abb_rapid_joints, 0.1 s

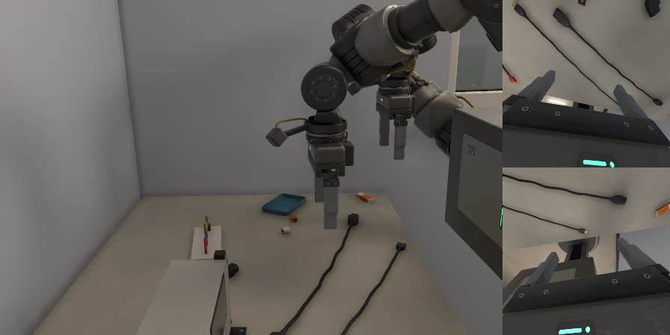R joints 137 32 -69 143 -76 59 -143, 260 -179 239, 0 0 -100, 0 -100 0, 110. L joints 153 5 -135 109 -36 50 -168, 446 93 209, 0 0 -100, 0 -100 0, 110. Torso joints 550. Base. Camera 557 866 519, 2 -96 -29, -100 0 -4
T_ROB_R: MoveAbsJ [137.0,32.2,-69.1,142.6,-75.9,59.0,-143.4], vmax, fine, tool0;
T_ROB_R: g_MoveTo 110.0;
T_ROB_L: MoveAbsJ [153.5,5.4,-134.7,108.7,-35.5,49.7,-167.6], vmax, fine, tool0;
T_ROB_L: g_MoveTo 110.0;
Set_torso [550.2];
Set_base [0.0,0.0,0.0];

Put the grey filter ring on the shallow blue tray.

T_ROB_R: MoveAbsJ [137.0,32.2,-69.1,142.6,-75.9,59.1,-143.4], vmax, fine, tool0;
